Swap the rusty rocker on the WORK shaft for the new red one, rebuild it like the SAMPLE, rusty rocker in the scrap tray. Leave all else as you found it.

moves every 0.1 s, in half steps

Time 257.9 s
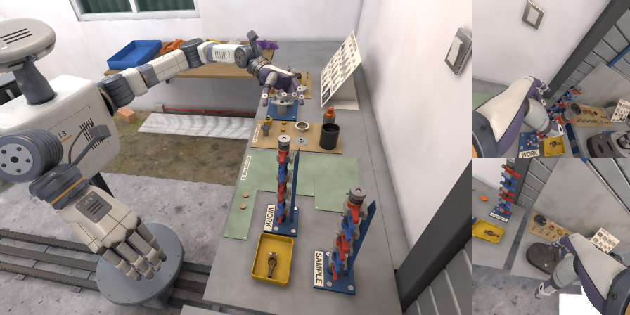C542 R444606315500600500588500452096t515488623i521606624m504606625r487607622l472604602e347579297 L523603421493538408400500508058t515503624i515404625m506456574r490460566l478461560e448603526

hold
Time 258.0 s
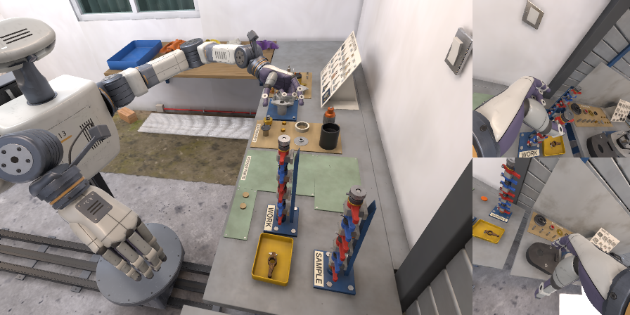C542 R444606315500600500588500452096t515488623i521606624m504606625r487607622l472604602e347579297 L523603421493538408400499508058t515503624i515404625m506456574r490460566l478461560e448603526

done
